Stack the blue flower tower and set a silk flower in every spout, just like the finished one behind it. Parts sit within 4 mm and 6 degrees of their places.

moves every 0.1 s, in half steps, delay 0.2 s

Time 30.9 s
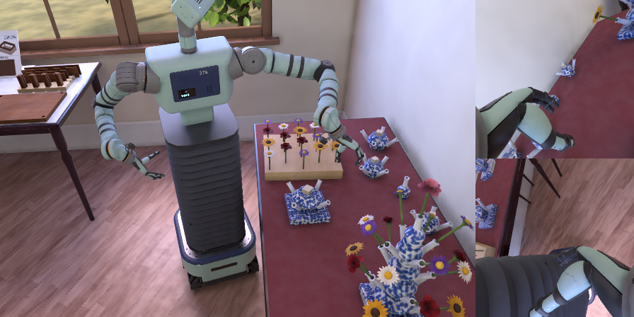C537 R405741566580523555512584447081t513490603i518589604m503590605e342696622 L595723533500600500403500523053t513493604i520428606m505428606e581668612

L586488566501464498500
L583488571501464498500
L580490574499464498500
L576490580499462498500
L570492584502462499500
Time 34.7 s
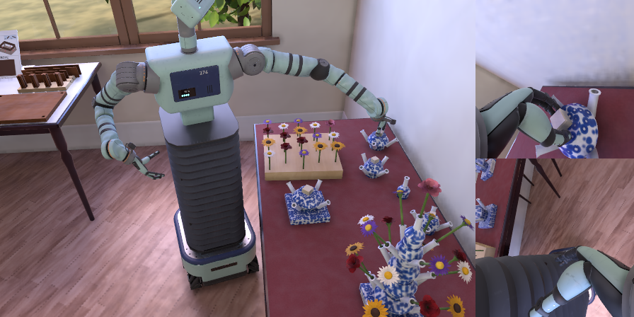C537 R405741566580523555512584447081t513490603i518589604m503590605e342696622 L652750616500600500446500416037t513485604i520435605m505436605e579672625

Lt500498500i500503500m500503500
Lt500495500i500506500m500505500
Li500506500
Lt500495500i500506500m500505500
Lt500496500i500506500m500505500
Lt500496500i500507500m500505500
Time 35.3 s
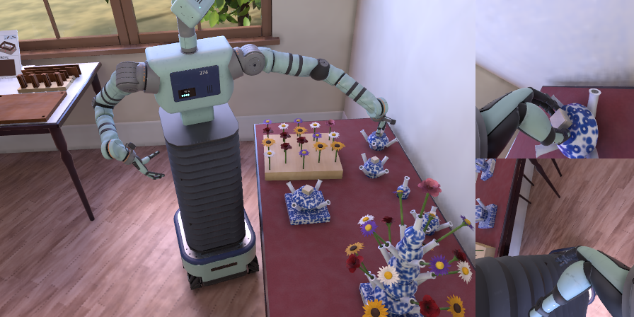C537 R405741566580523555512584447081t513490603i518589604m503590605e342696622 L652750616501600500446501416029t513482604i520441606m505440605e579672625

Lt500496500i500501499m501500500
Lt500494499i499505499m500503499
Lt501482495i498511497m499508497
Lt503473489i498517494m499514494
L498494499t503471488i498518494m499515494
L498482499t503471488i498519494m499516494
L498466501
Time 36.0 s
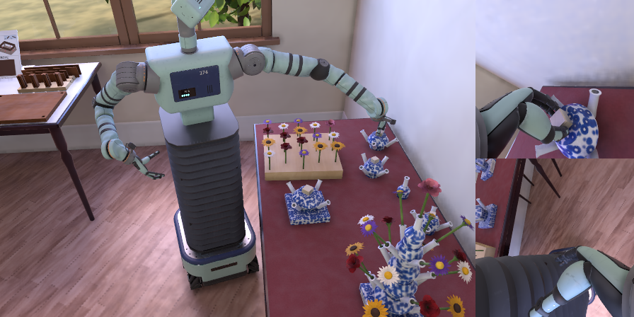C537 R405741566580523555512584447081t513490603i518589604m503590605e342696622 L652750616501600500446500416022t513478604i520443606m505443605e579672626

L498448501t503470488i497518494
L498434499500502500500
L497428482500516500500
L496428464500530500500e504428513
L491436448501536502500e503434503
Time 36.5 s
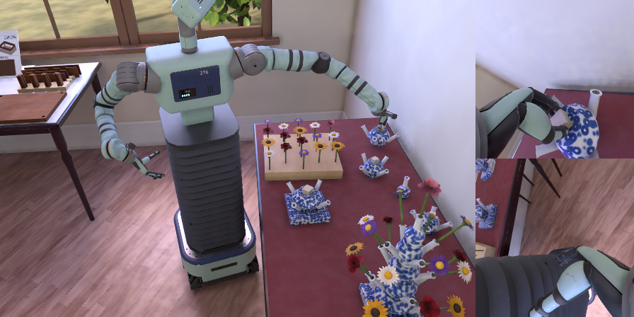C537 R405741566580523555512584447081t513490603i518589604m503590605e342696622 L652739615501600500444501417022t513479605i520444606m504444605e580660630

L486444437501538502500
L482450430500540500500
L475458430500538500500
L468462432498538501500
L463466432498538501500
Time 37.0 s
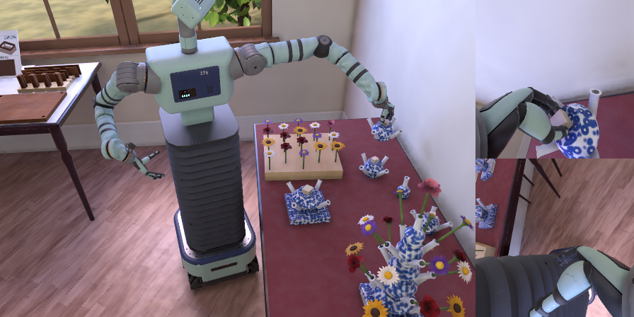C537 R405741566580523555512584447081t513490603i518589604m503590605e342696622 L650725599501600501419501442022t513479605i520444606m504444605e581646630

L459468433501538502500
L456472434501538502500
L452474435498538501500
L449476438498538501500
L445478441500538500500
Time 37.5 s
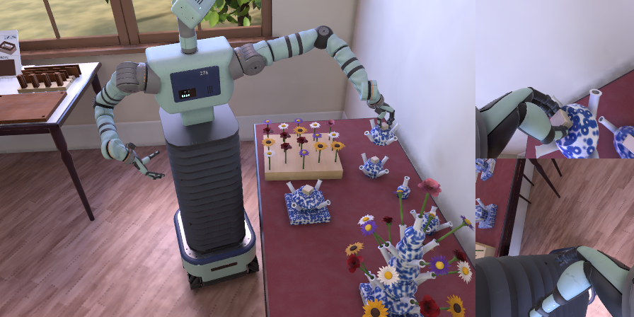C537 R405741566580523555512584447081t513490603i518589604m503590605e342696622 L641719582500600501404501471022t513479605i520444606m504444605e580638628

L443480442500538500500
L440482445499538502500
L438482445499538502500
L437484448498538501500
L437484448498538501500
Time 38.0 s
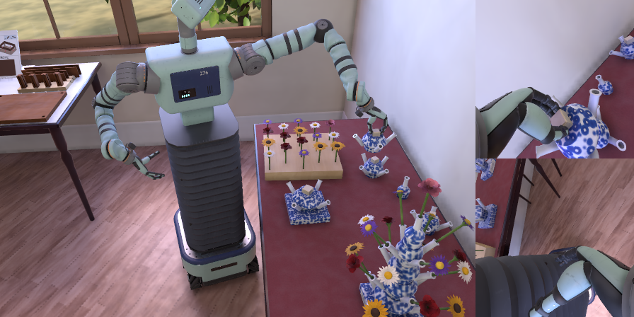C537 R405741566580523555512584447081t513490603i518589604m503590605e342696622 L626715566501600500400501507022t513479605i520444606m504444605e578630625

L435486450500538500500
L432486451500538500500
L432486453500538500500
L432486453499538502500
L431488456499540502500
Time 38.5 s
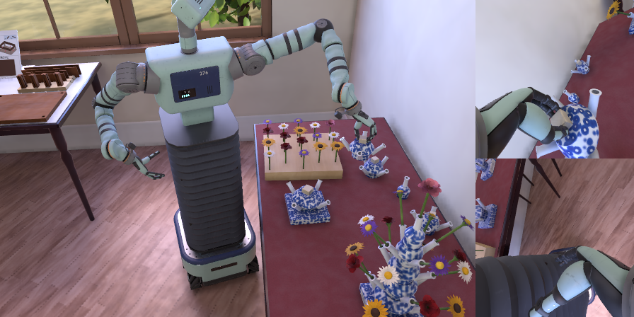C537 R405741566580523555512584447081t513490603i518589604m503590605e342696622 L608712550501600500411501545022t513479605i520444606m504444605e579633625

L429488456498540501500
L429488456500538500500
L427488459500538500500
L427490459498538501500
L428490461499538502500
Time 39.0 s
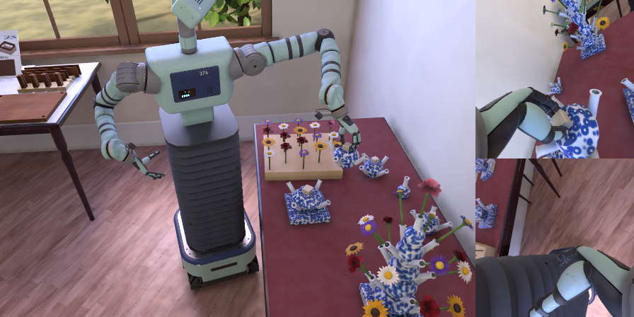C537 R405741566580523555512584447081t513490603i518589604m503590605e342696622 L589710537501600500433500574022t513479605i520444606m504444605e581645625

L426490461501538502500
L426490461500538500500
L427492463498538501500
L427494465498538501500
L427500465501538502500
